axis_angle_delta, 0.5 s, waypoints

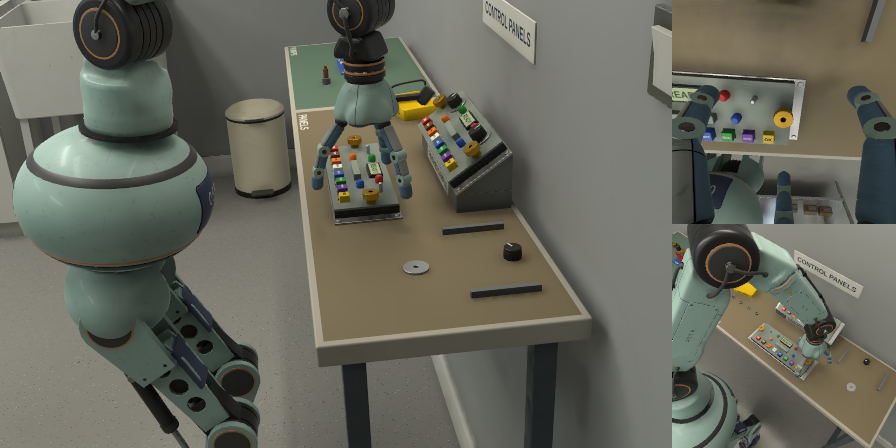R 343 -212 67, -1 0 -100, -44 -90 0, 142, tips 0 -80 147, 68 39 147, -69 40 147. Base. Camera 231 -1361 542, 4 90 -43, 99 -8 -7

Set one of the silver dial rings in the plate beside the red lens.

position: 0.6 -5.1 2.0; rotation: 0.08 -0.95 -0.31 0.5; gripper: 10.3; thumb: 0.0 1.6 -0.1; index: -1.9 -1.1 -0.1; middle: 2.1 -1.2 0.0
base: 0.0 0.0 0.0
